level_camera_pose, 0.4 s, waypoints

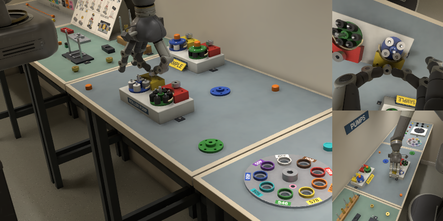R -92 519 1350, 0 100 0, -74 0 67, 18, tips 0 -22 158, 30 105 171, 0 19 159, -30 109 170. Base. Camera 602, -4 44 90, 100 10 0
R477630588500600500426500567018t500500500i500500500m500500500r500500500 B500500500

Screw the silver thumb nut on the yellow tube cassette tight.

R478630588500600500512501599003t500513493i500496503m500482490r500503498
